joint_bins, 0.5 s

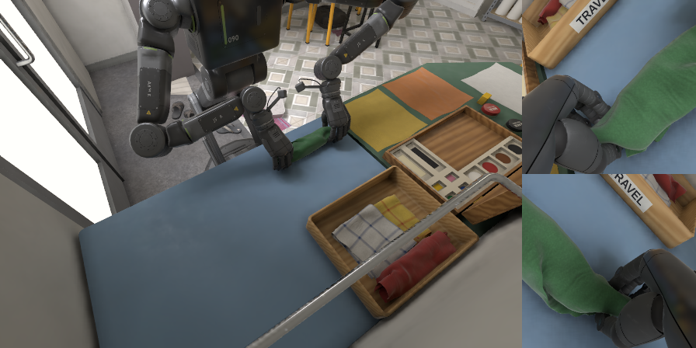R joints 45 33 -70 126 17 -89 66, 388 -60 15, 0 0 -100, 98 19 0, 7, tips 16 37 122, 21 58 124, 4 62 125, -13 59 122, -27 61 109. L joints 93 46 -123 130 25 -64 98, 388 141 14, 0 0 -100, -98 18 0, 11, tips 16 -36 122, 20 -61 124, 4 -64 125, -13 -61 122, -28 -63 109. Torso joints 262. Base. Camera 793 -368 663, -50 29 -82, 52 85 -2

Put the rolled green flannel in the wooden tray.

128 128 128 128 128 128 128 0 128 131 127 128 126 128 128 126 128 128 125 128 128 126 128 128 128 128 128 128 128 128 5 128 125 127 128 132 127 128 131 128 128 131 128 128 131 128 128 128 128 128
